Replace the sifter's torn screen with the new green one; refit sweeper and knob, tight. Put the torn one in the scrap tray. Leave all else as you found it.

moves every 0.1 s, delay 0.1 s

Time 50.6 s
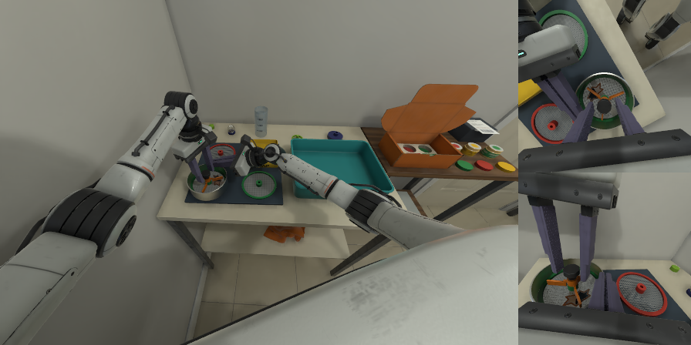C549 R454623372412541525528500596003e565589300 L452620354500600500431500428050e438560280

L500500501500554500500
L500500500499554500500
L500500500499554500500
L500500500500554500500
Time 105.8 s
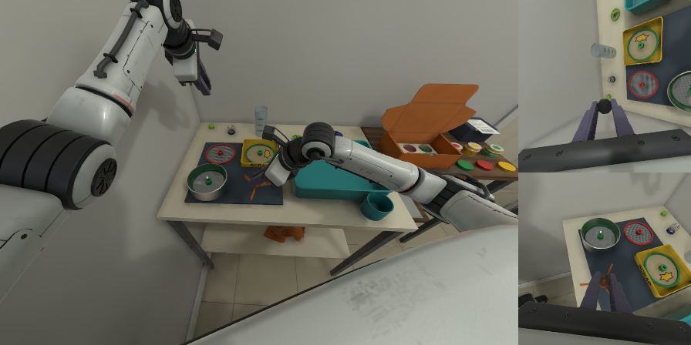C549 R490610341449581527546500589019e591577302 L459559396502577563504563423030e444535285

R453499516501496500500
R453500516501496500500
R453500516500496501500
R454500516500496501500
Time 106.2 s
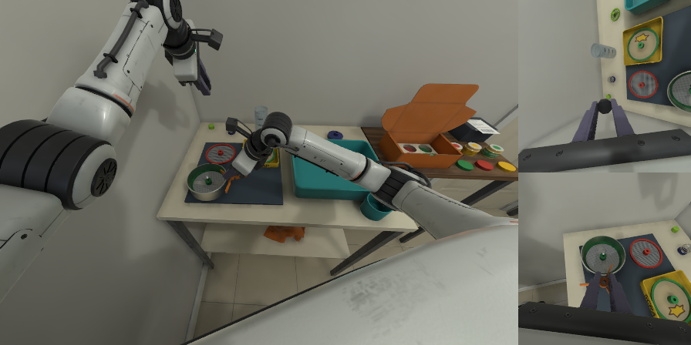C549 R469610348447582523540500592019e570577310 L459560396502577563504563423030e444535285

R456500515501496501500
R466504512501497501500
R479508508
R491511505
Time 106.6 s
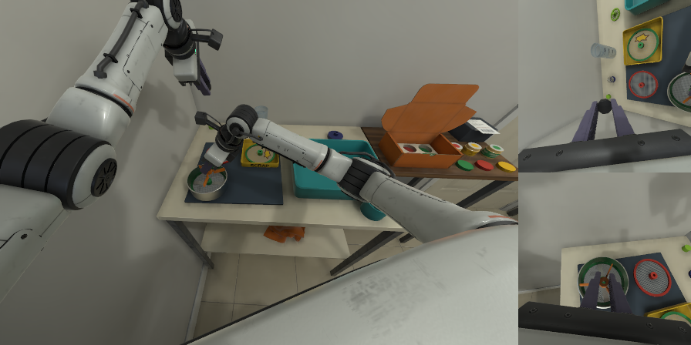C549 R452611354446582520534500594019e555575312 L458560396502577563504563423030e444535285

R498512502
R500508500500499500500
hold
R500500500500500500500
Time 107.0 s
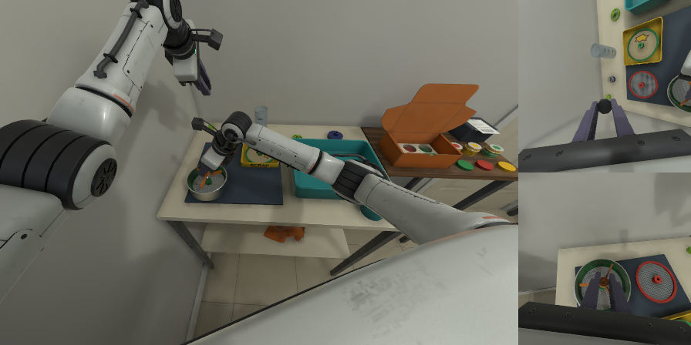C549 R451615355445581520534500594019e555576311 L459560396502577563504563423030e444535285

hold
hold
R500501500
R500503500
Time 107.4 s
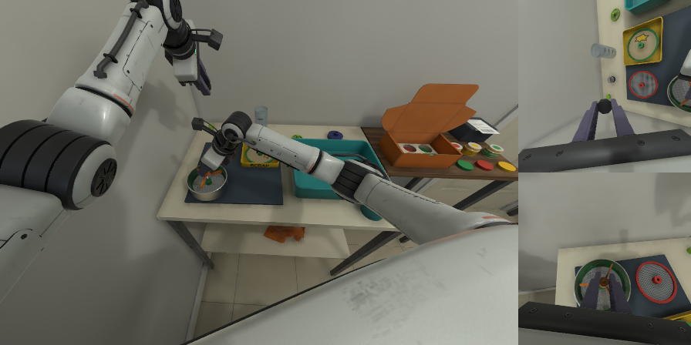C549 R451615355445581520534500594019e555576311 L459560396502577563504563423030e444535285

R500504500
R500504500
R500505500
R500505500
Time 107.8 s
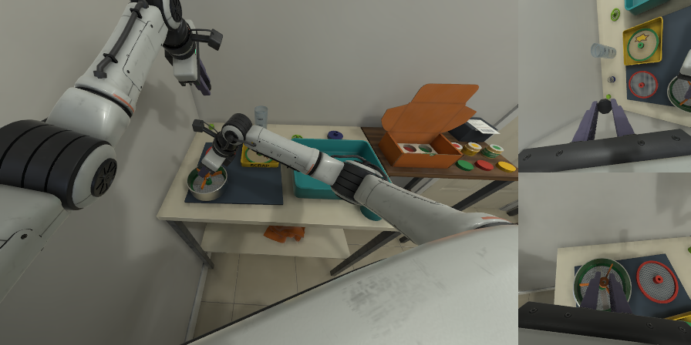C549 R451617355445581520534500594019e555576311 L459560396502577563504563423030e444535285

R500504500
hold
R500501500
hold
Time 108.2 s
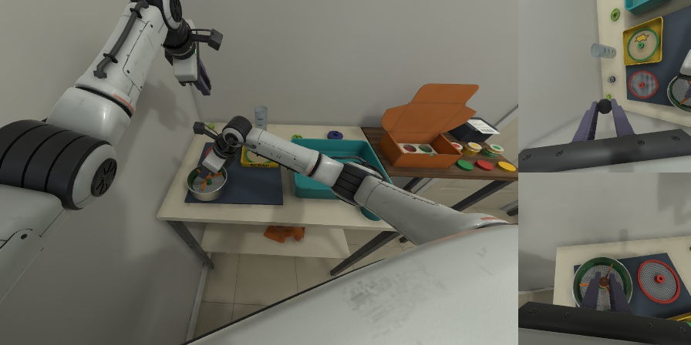C549 R450619355445581520534500594019e555577311 L459560396502577563504563423030e444535285

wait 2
R500504500
R500508500
R500510500
R500509500
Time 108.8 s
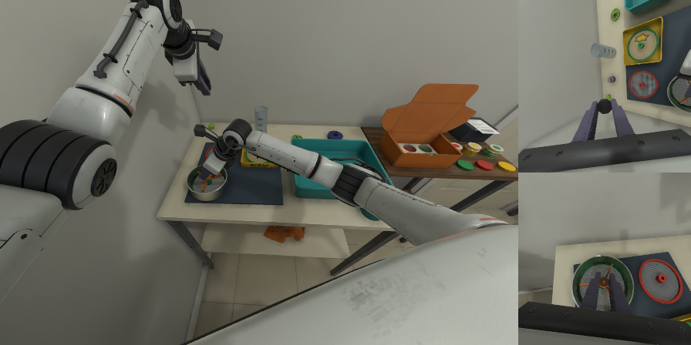C549 R450621355445581520534500594019e555578310 L459560396502577563504563423030e444535285

R500506500
R500503500500500500523
R500502500
hold
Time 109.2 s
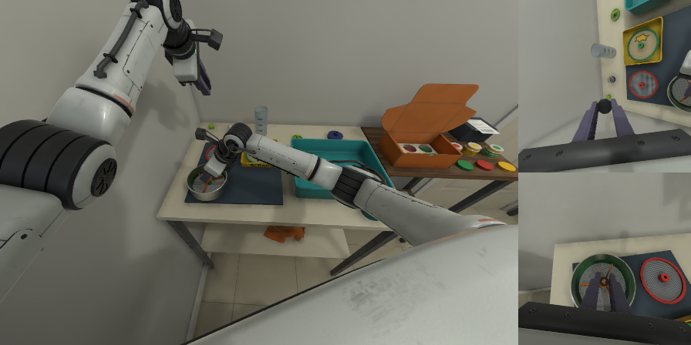C549 R450623355445581520534500594038e555578309 L459560396502577563504563423030e444535285

hold
hold
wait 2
R502494499
R505487499500500501487 L500501499
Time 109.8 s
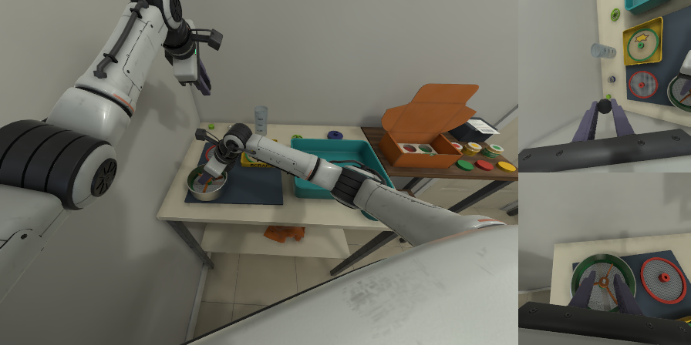C549 R451623354445581520534500594042e555578310 L459560396502577563504563423030e444535285

R508481504501500505500 L499506495498500499500
R509480508503499509500 L498514489495498499500
R508489513504498513500 L498525480490496499500
R505497518504498515500 L497535471486495499500e495516498
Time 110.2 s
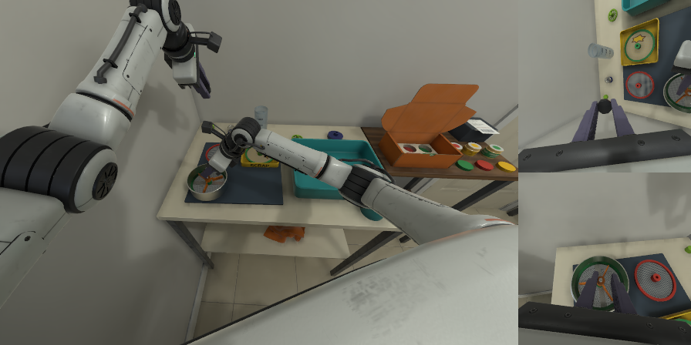C549 R454615358435573522532500595029e564579309 L458566391501582557507557418030e443539285

R504500519505498516500 L495540467484494498500e494518497
R504500519506498517500 L494541466484494498500e495517498
R505501519505498517500 L496540465483494498500
R505502519505499515500 L496540464483494498500
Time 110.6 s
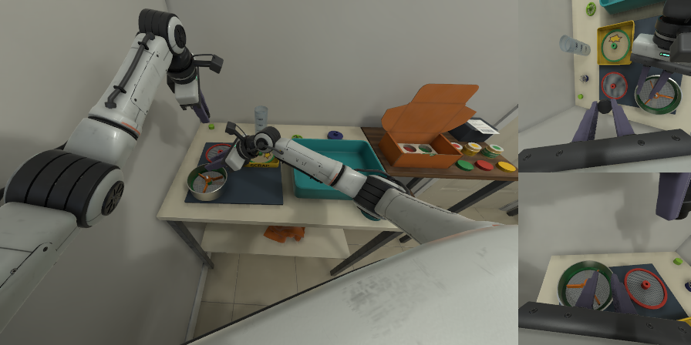C549 R456615365420555524530500596029e570585303 L456581378499592539515539409030e440547284

R501508515504499512500 L496540465483494498500
R496515510503499508500 L495540465483494498500
R494515506 L496539465484494498500
R495512502 L496537468485495499500
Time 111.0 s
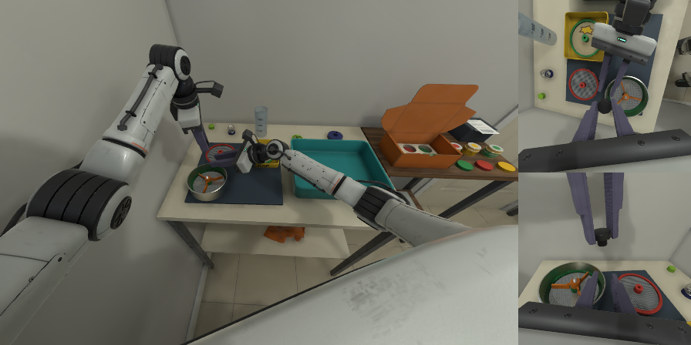C549 R456620371412541526528500596029e567589300 L454600363499599514525514404030e440555282

R497507500 L498531477489496499500
R498504500501500500471 L499525487494498499500
R499502500 L499520494497499500500
R500501500499500500500 L499516498
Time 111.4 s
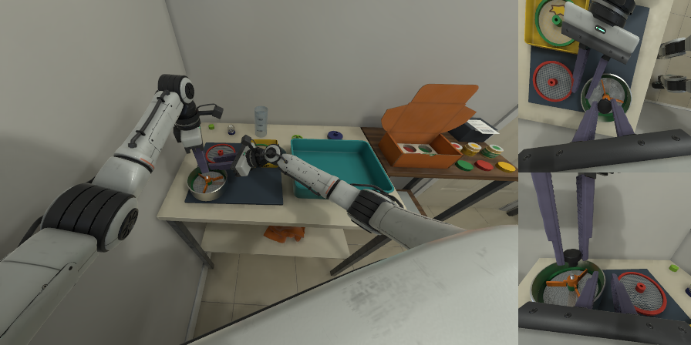C549 R455623371412540526528499596029e565590300 L453613354500600500529500404030e440559281

L501508500
hold
L500500501
hold
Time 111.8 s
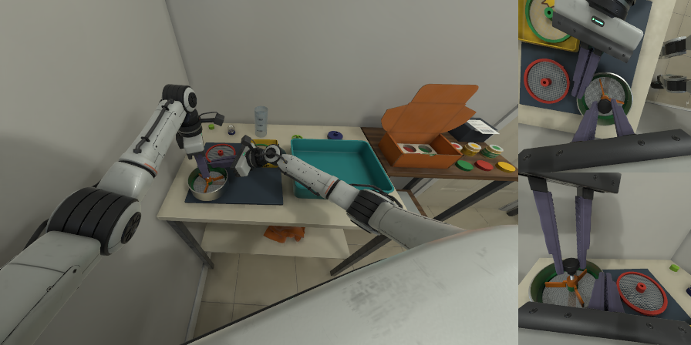C549 R455623371412541526528500596003e565590300 L453616354500600500530500405030e441560281

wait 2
L501502500
L502505501
L502505501
L500504500501500500500
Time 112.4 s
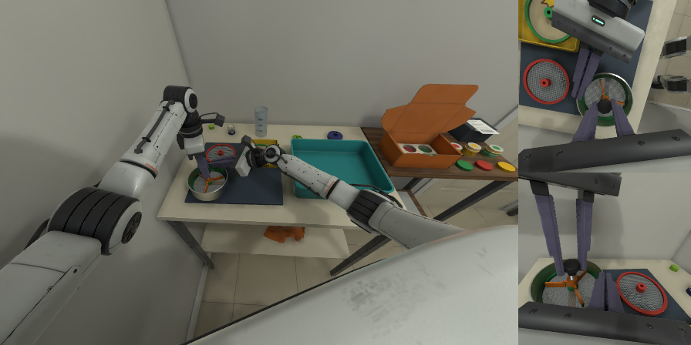C549 R455623371412541526528500596003e565590300 L453617354500600499530499405030e442559281

L500504500
L500505500
L500505501
L500506501
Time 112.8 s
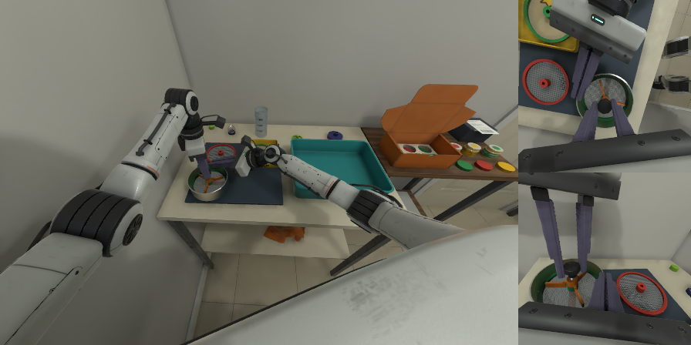C549 R455623372412541526528500596003e565589300 L453618354500600500530500405030e441560281

hold
hold
L500503501
L500501501
L500498501
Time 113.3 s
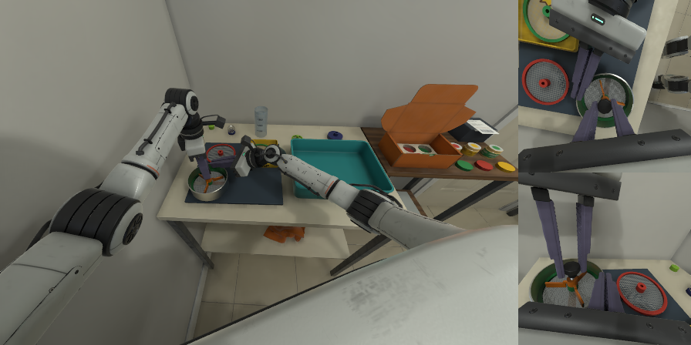C549 R455623372412541526528500596003e565589300 L453618354500600500530500405030e441560281

L501496500
L500497500
hold
hold
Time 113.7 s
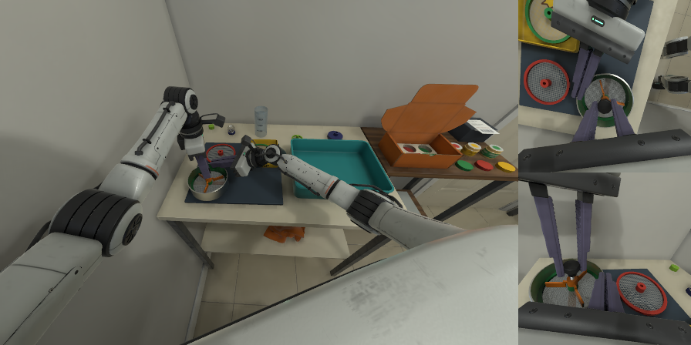C549 R455623371412541526528500596003e565589300 L453617354500600500530500405030e441560280

hold
L500502500
L500504500499500500500
L500505500
L500503501
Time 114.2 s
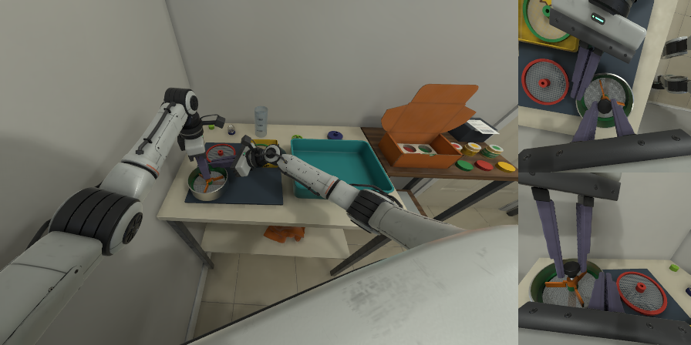C549 R455623371412541526528500596003e565589300 L453618354500600499530499405030e442559281

L500504501
L501505501
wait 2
L501502501
L501500501
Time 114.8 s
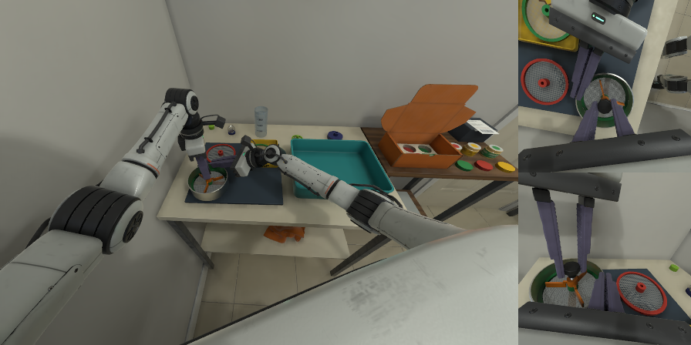C549 R455623372413541526528500596003e565590300 L453618354500600499530499405030e442559281

L501497501
L500495501
hold
L500499500
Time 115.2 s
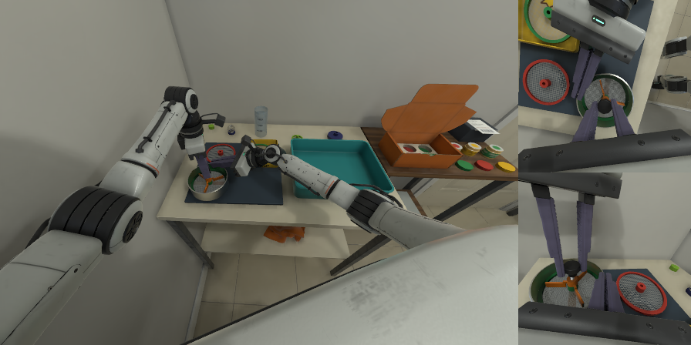C549 R455623371412541526528500596003e565589300 L453617354500600500530500405030e441559281

hold
hold
L501499499
L501499498501500500500
L501501498
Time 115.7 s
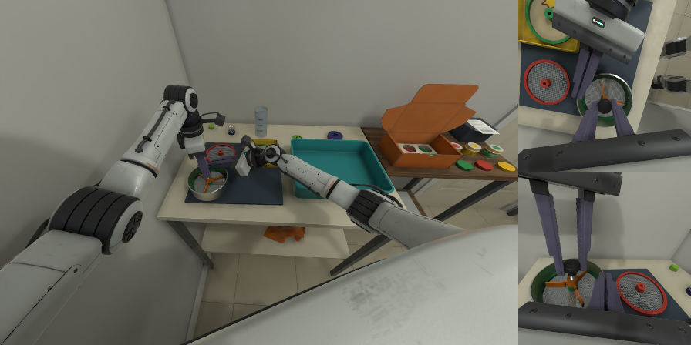C549 R455623371412541526528500596003e565589300 L454616354500600500530500405030e441560280

L500503499
L500504500
L500504500
L500503500
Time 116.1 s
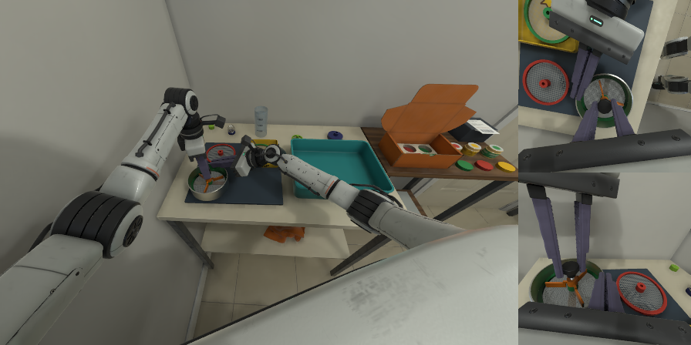C549 R455623371412541526528500596003e565589300 L454618354500600500530500405030e441561280

L500503500
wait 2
L500503500500511500500
L500503500500524500500
L500503500500537500500
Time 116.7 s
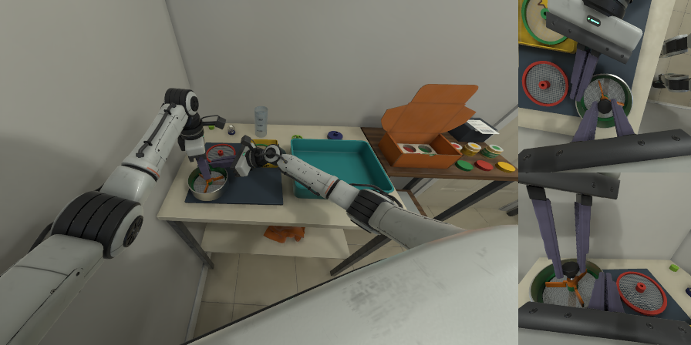C549 R455623372412541526528500596003e565589300 L454618354500600500513500401030e441561280

L500503501500547500500
L500503501500552500500
L500503501500553500500
L500502500499553499500e493495501
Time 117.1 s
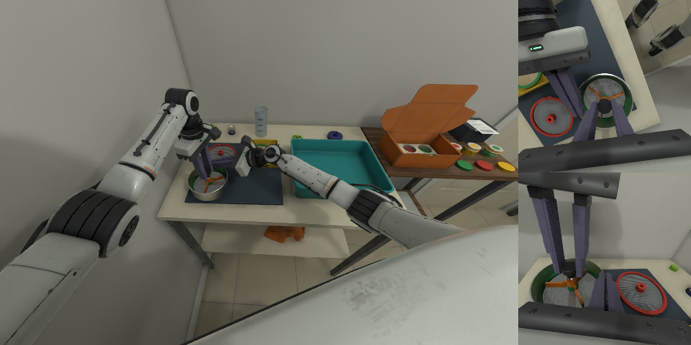C549 R455623372412541526528500596003e565589300 L454618354500600500450500414030e439560280

L501502500499553499500
L501502500500553500500
L501501500500552500500
L500499500500552499500
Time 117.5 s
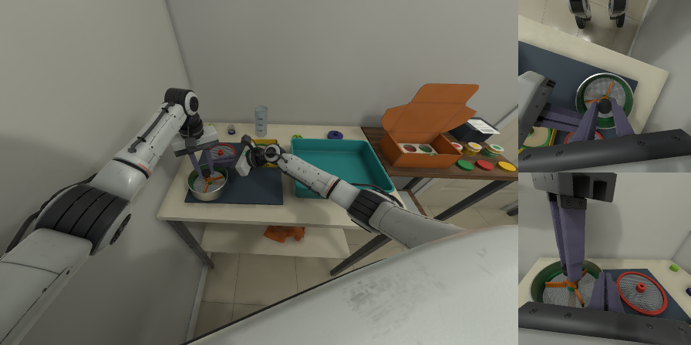C549 R455622371412541525528500596003e566589300 L454618353500600500403500477030e437558281

L500499500500552499500
L500500500500552500500
L501500501500552500500
L501500501500552500500
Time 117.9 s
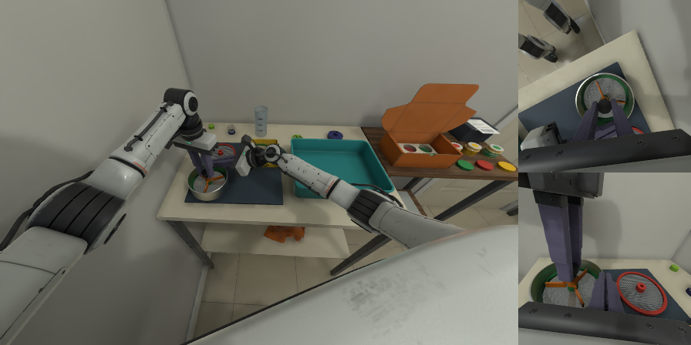C549 R455623371412541526528500596003e566589300 L453618354500600499421500562030e436557281

L501500500501552500500
L500500500501552500500
L500500500500553499500
L500499500500552499500e496494502
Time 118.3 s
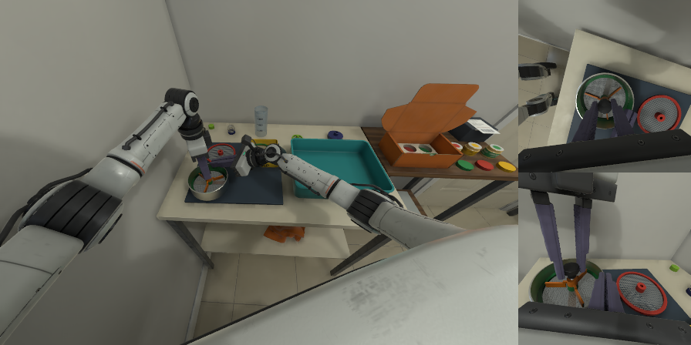C549 R455623371412541525528500596003e566589300 L453618354500600500480500598030e434556281

L500500500500552500500
L500500500500552500500
L500500500500552500500
L500500500500552500500
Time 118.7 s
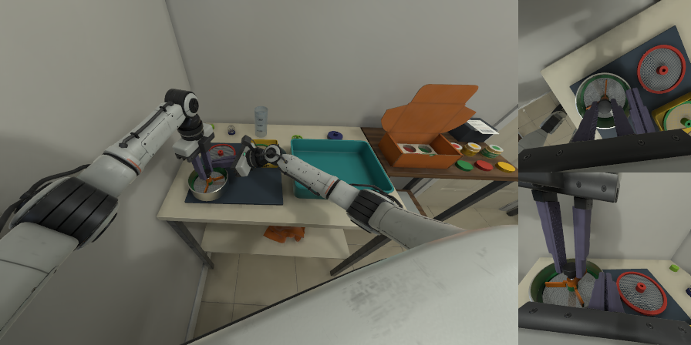C549 R455623371412541525528500596003e565589300 L453619354500600500557500582030e433555281

L500500500500550500500
L500500500500541500500
L500500500500530500520
L500500500500516500500
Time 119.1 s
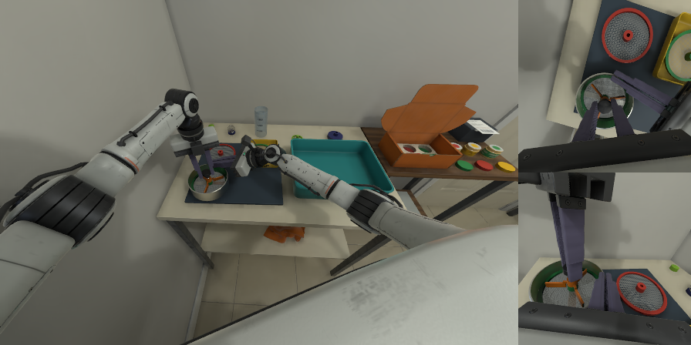C549 R455623371412541526528500596003e565589300 L453619354500600500597500523030e432554281

hold
hold
L499500500500497500500
L499500500500485500500
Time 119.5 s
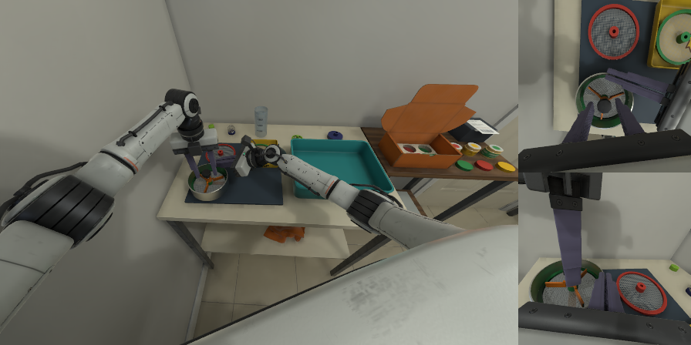C549 R455623371412541526528500596003e565589300 L453619354500600500598500520050e432554281

L500500500500471500500
L501500500500459500500
L500501500500451500500e501500501
L500501500500447499500
